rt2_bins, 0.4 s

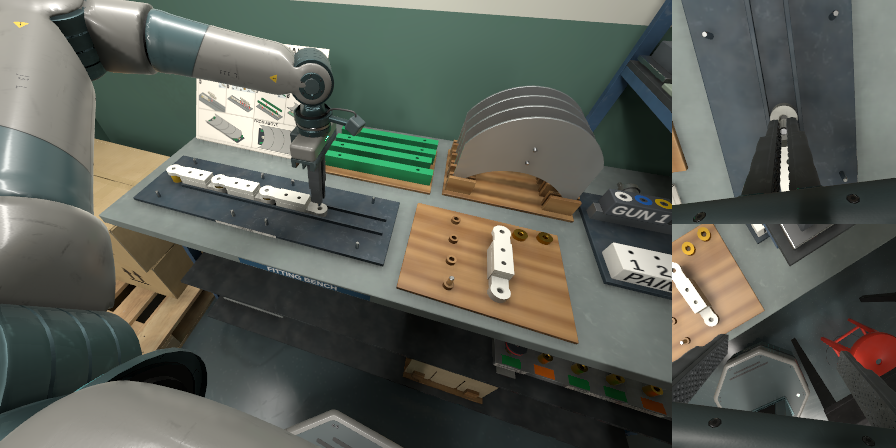R 420 -282 312, 7 -10 -99, -54 -84 4, 128. L 550 284 70, 0 0 -100, -99 -13 0, 8. Base. Head 26 48. Camera 126 34 512, 61 29 -74, 43 -90 0

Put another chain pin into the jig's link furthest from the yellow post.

0 128 128 128 128 128 128 0 128 127 126 128 127 128 255 128 128 128 128 128
